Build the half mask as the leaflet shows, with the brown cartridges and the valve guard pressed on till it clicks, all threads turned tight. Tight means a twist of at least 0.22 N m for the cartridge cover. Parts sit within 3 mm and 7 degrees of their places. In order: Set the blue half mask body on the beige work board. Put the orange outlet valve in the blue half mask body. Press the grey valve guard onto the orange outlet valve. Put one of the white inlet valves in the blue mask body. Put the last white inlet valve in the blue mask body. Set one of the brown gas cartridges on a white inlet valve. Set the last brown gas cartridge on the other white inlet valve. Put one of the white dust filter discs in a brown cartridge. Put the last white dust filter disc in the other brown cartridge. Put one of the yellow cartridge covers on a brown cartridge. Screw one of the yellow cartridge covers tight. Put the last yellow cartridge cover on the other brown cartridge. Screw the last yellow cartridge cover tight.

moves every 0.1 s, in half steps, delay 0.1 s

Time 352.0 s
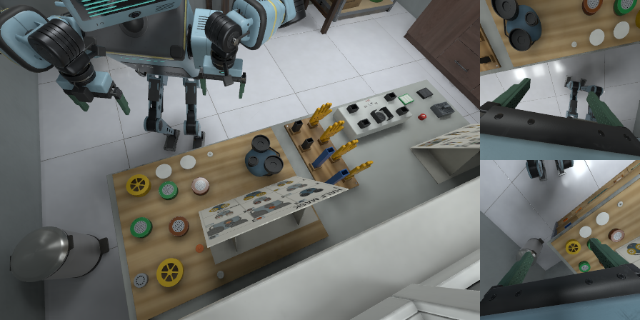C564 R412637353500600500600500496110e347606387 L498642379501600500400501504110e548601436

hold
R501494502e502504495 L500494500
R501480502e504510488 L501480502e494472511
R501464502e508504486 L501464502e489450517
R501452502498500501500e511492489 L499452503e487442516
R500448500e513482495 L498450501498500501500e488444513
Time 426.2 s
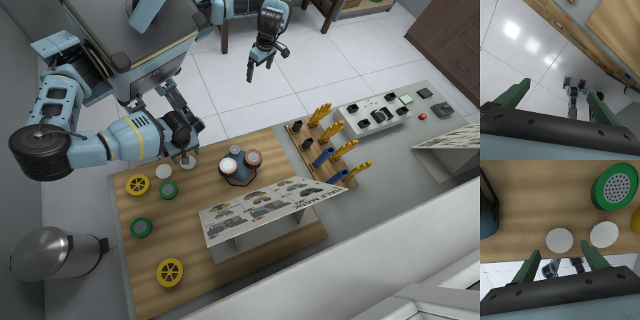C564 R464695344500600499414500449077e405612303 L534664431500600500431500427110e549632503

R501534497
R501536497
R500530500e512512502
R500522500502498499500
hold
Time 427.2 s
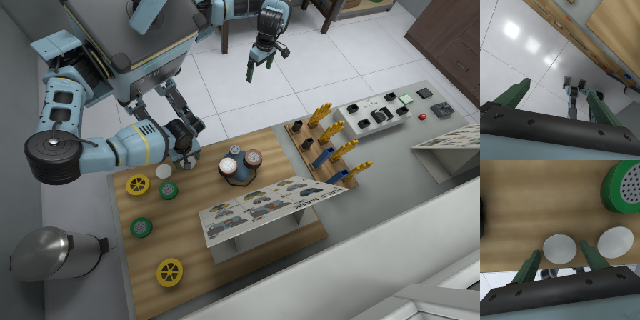C564 R464705343500600500414500448069e408617303 L534664431500600500431500427110e549632502

R500500500500500500490
R500492500500500500490
R500476500500500500490
R508450499
R519422499
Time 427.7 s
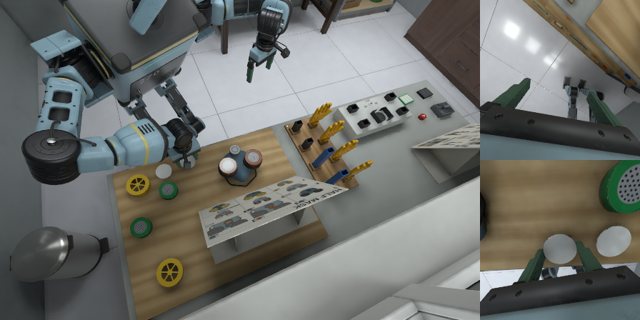C564 R464703343500600500414500448061e407616303 L534664431500600500431500427110e549632502

R539414502e513450516
R565424502e539462523
R587446502e558480527
R600470502e573496532
R606484501e579502538
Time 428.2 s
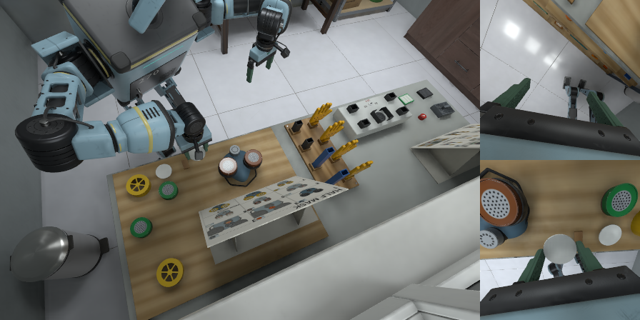C564 R478683344500600500414500448061e414607308 L534665431500600500431500427110e549632503

R608492503
R608496503
R608496501
R606496501
R606496501
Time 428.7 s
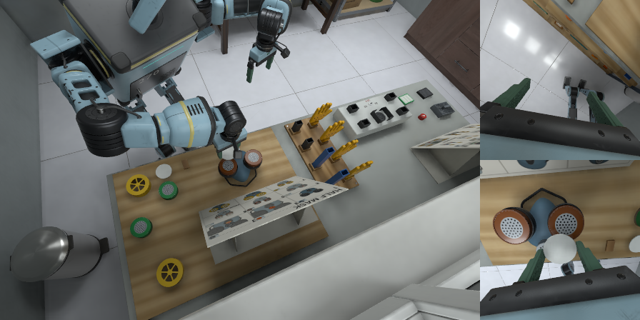C564 R507680344499600501414500448061e436610320 L534664431500600500431500427110e549632503

R591496501497500497500
R563498501
R536498499
R514500499
hold
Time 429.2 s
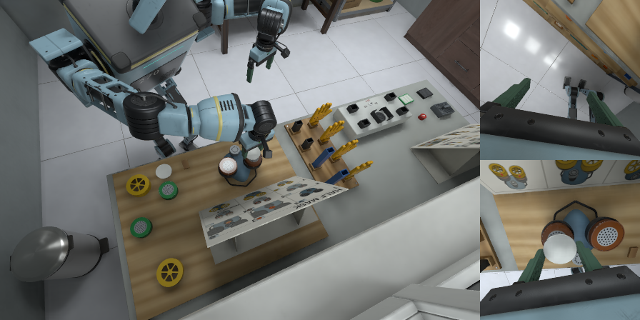C564 R528679344500600500414500448061e452616335 L534664431500600500431500427110e549632503

hold
hold
R502512495
R505522490
R505526491
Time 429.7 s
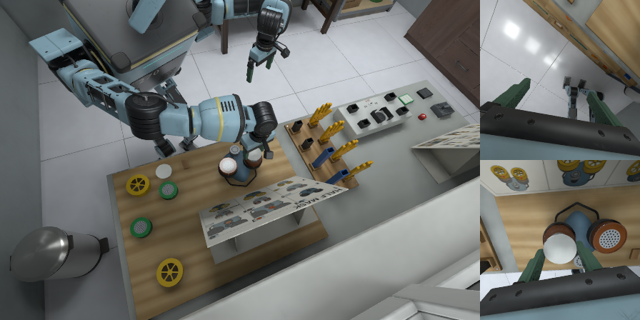C564 R528681344500600500414500448061e452617335 L534664431500600500431500427110e549632503

R504524494
R501514497
hold
hold
R500502500500500500513
hold
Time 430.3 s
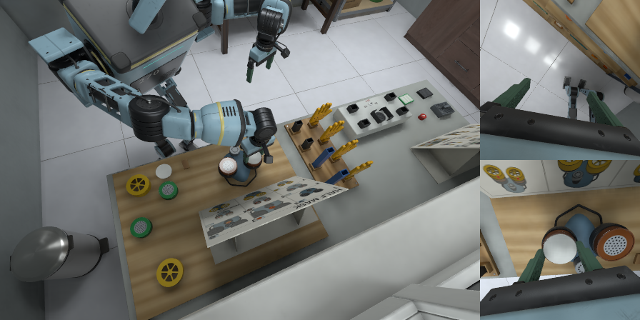C564 R529685342500600500414500448061e453620335 L534664431500600500431500427110e549632503

hold
hold
R500490500
R498476501500498500500
R480464499500484500500
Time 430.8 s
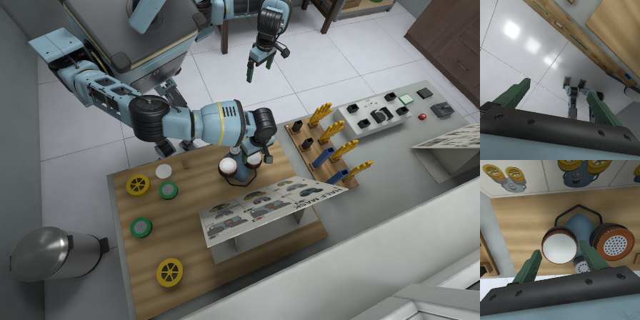C564 R529684342500600500414500448074e453620335 L534664431500600500431500427110e549632503

R450458494500458500500
R425470489500436500500
R407496487501420502500
R398514486501412502503e421490430
R396518487501412502500e417494436
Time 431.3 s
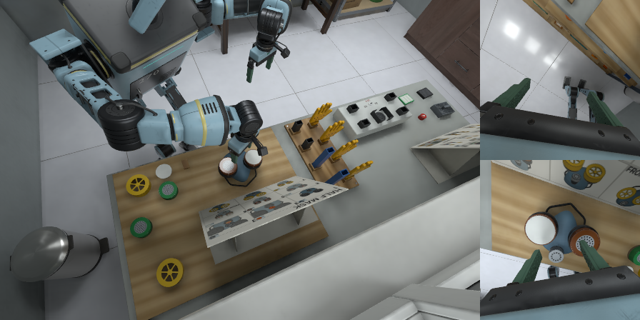C564 R514677341501600499446500416074e440613322 L534664431500600500431500427110e549632503

R394520488501410502500e417502442
R397520489501410502500
R398520486501410502500
R398518486501412502500
R396520487501412502500
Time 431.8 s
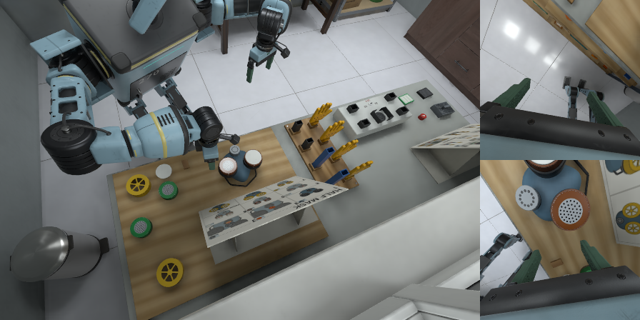C564 R486682337501600499527499404077e416614307 L534664431500600500431500427110e549632503

R397520489501412502500e407510472
R397520489501410502500e406508479
R398518486501410502500
R398520486501412502500
R405524488501418502500
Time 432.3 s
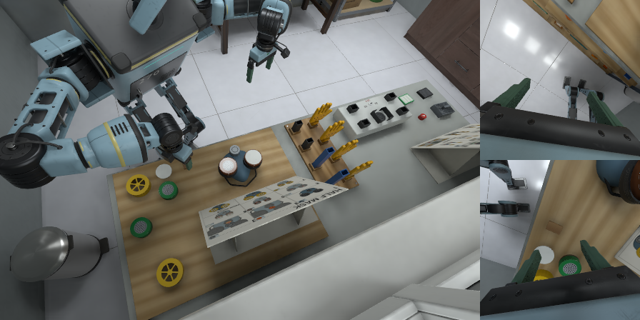C564 R458687334501600499590499457077e390618300 L534665431500600500431500427110e549632503

R426528492501436502500
R463532498501466502500
R488526498501488502500e494506500
R497514499
hold
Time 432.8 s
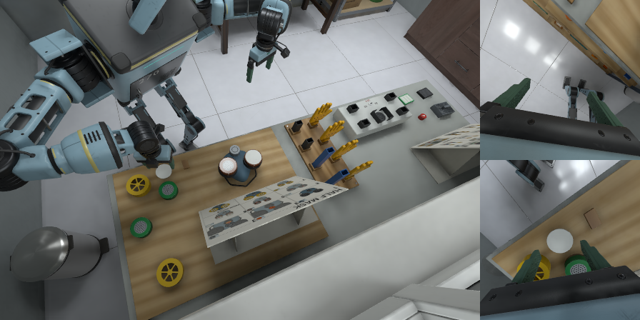C564 R442695333500600500600500503077e374623300 L534664431500600500431500427110e549632503

hold
hold
R502512499
R502526499
R501534502
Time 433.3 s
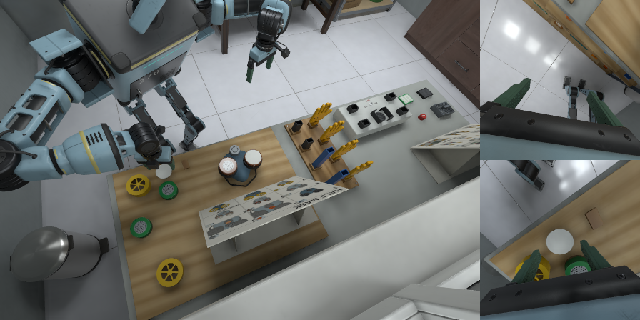C564 R442697332500600500600500503077e375623300 L534664431500600500431500427110e549632503

R501538502
R498532501
R500522500
R500512500499500498500
hold
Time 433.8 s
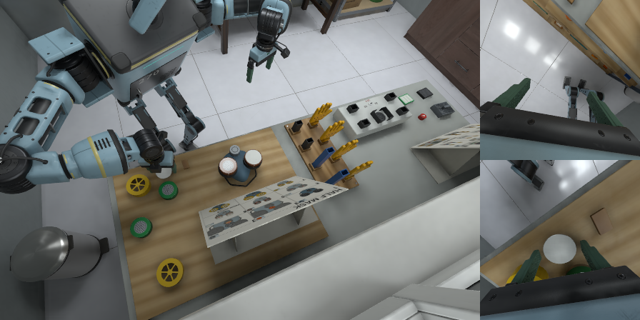C564 R442705333500600500600500503077e376628299 L534664431500600500431500427110e549632503

hold
hold
R500500500500500500460
R500500500500500500460
R500500500500500500460
R500500500500500500490
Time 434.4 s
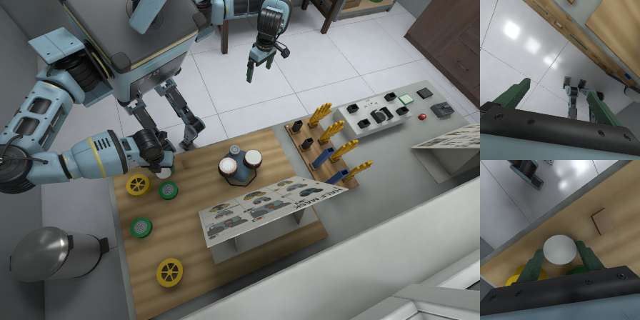C564 R442705333501600500600499503062e376628299 L534664431500600500431500427110e549632503

R502490499500500500490
R502474499500500500490
R515456500e511474500 Le500502500
R539438500e532464498
R566438498e556462501
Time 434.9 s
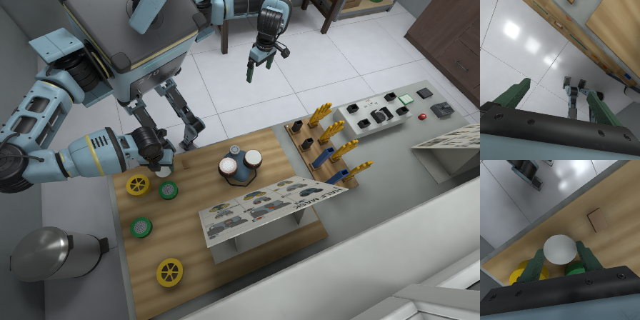C564 R443700332501600500600499503062e377625299 L534664431500600500431500427110e549632503

R587454498
R598466498
R600468497
R602468497
R603468498
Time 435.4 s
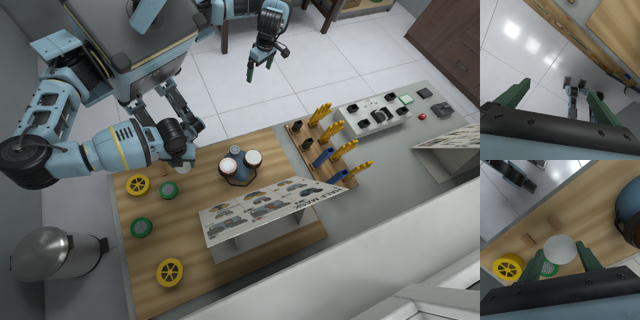C564 R466687332500600500600500503062e397618301 L534664431500600500431500427110e550632502

R600468497e584480529
R602468497e587484535
R600470497497500499500
R596476499
R578490497
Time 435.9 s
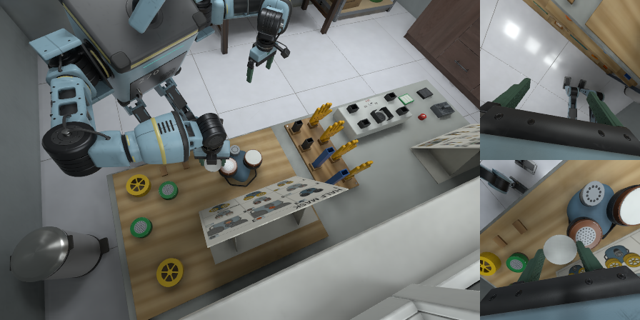C564 R494678331500600500600500503062e421615309 L534664431500600500431500427110e549632503

R542514498
R514522499
R504514499
hold
hold
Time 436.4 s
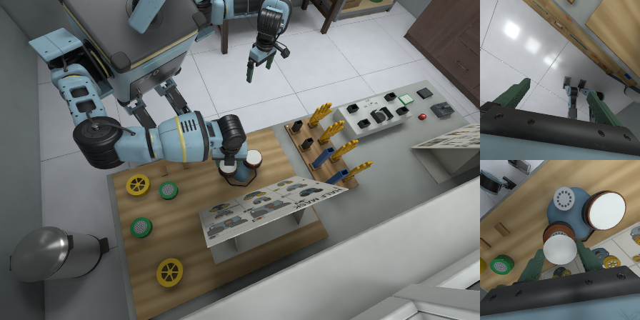C564 R505679331500600500600500503062e430617314 L534664431500600500431500427110e549632503

hold
R498510507
R499520513
R500526511
R500522506
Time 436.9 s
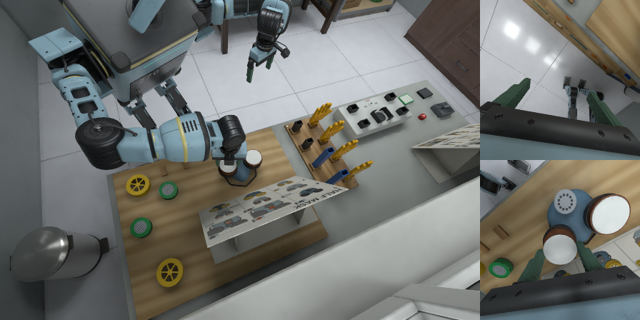C564 R505682332500600499600500503062e431618314 L534664431500600500431500427110e549632503

R500512504
R498504501
hold
hold
R500502500500500500512 L494504485497502499460
R500500500 L488508468496506495460
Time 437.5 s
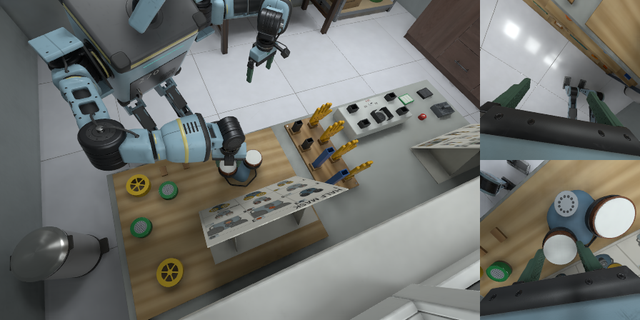C564 R505685333500600500600500503062e431619314 L534664431500600500431500427110e549632503

R499488498 L480514443492510490460
R495472498 L471520421486514486466
R472460494500496500500 L465524411483516485500
R444460490500492500500 L464522409482518486500e513516418
R422482483500490500500e430480463 L463522407482518486500e509514419
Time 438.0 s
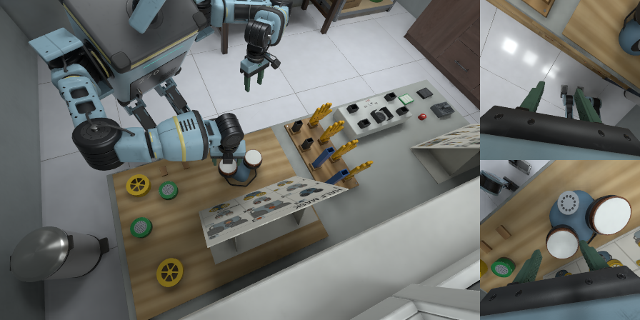C564 R502679333500600499600500504074e428617312 L528669414509599490424500435058e553636487

R411508481500490500524e419492463 L463522405480516488500e502516418
R407520481503490501500e414502467 L463522405480516488500e496518418
R405524482503488501500 L463524407480518488500e493522423
R404522480500488500500 L463522407480518488500e488524425
R404522480501488502500 L463522407479516489500e486522430
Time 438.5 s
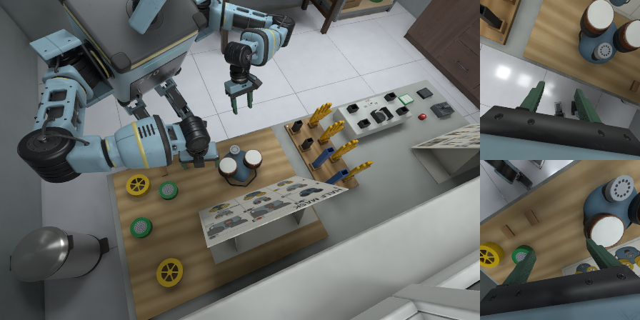C564 R478680328501600500599499515098e406615303 L518675388517594471414500448058e553640464

R408520480501488502500 L464520409479516491500
R405522482501488502500 L466520414482516492500
R405522482500488500500 L474514435484512493500
R407522481500488500500 L484510459490508495500
R407522481501490502500 L493506481495504498500
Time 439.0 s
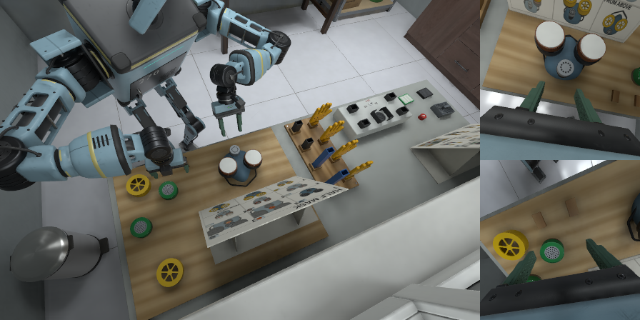C564 R452687322501600500597499526098e379620299 L509680365520586453408500461058e549646447

R408520480501490502500
R408520480500488500500
R414520484500490500500
R437514488501492502500
R460510492
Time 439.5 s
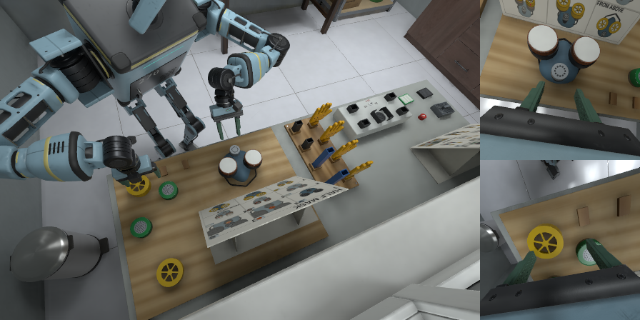C564 R427692318501600500593499536098e351627306 L508681362519585451407500463058e548647446

R481504497498498501500
hold
hold
hold
hold
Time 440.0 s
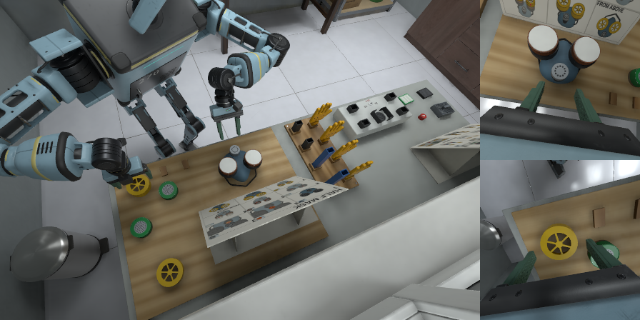C564 R421694317501600499592500538098e345629309 L508681363519585451407500463058e548647446

hold
R499516498
R497530497
R497534497e506502498
R499530498e507498497
R500526500 L500500500
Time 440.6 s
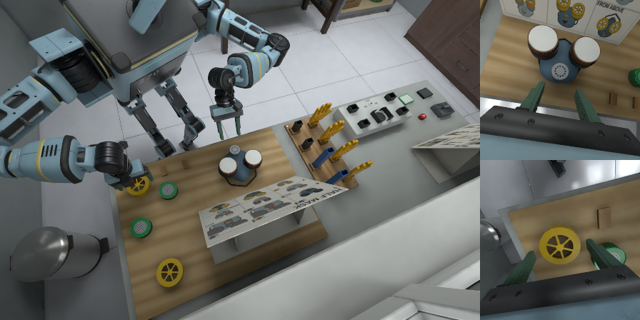C564 R421699316500600499593500538098e346630308 L508681362520585451407500463058e548647446

R500524500
R500514500
hold
hold
R500500500500500500460
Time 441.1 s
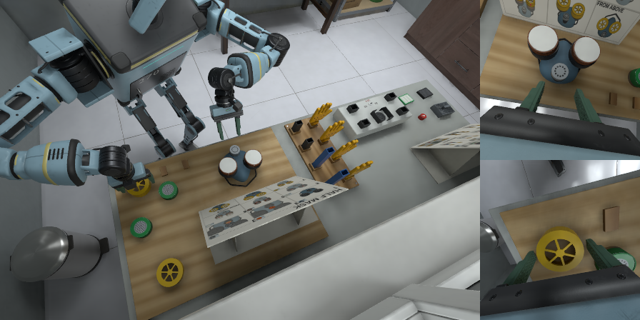C564 R421704316500600499593500538098e347630308 L508681362520585451407500463058e548647446

R500500500500500500460
R500500500500500500460
R500500500500500500460
R500496500500500500490
R500484500500500500490
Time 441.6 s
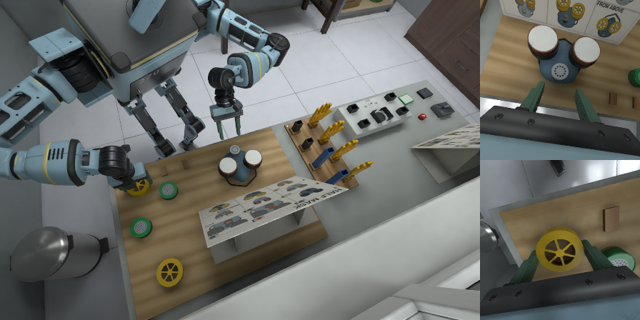C564 R421704316500600499593500538082e347630308 L508681362520585451407500463058e548647446

R506468500500498500490
R527448504500494500500
R552438512500490500500
R576448518501484502500
R592464522501480502500e603462468
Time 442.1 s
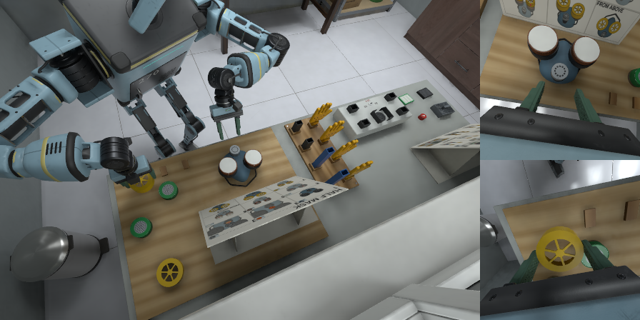C564 R429692318501600499590500543082e351627306 L508681362520585451407500463058e548647446

R599474521500480500500
R597476522500480500500 L500500500498500501500
R599476523500480500500 L502504495490500497500
R599474523499480498500 L508514488483498494500
R599474521501480497500e595476508 L511518483477498490500
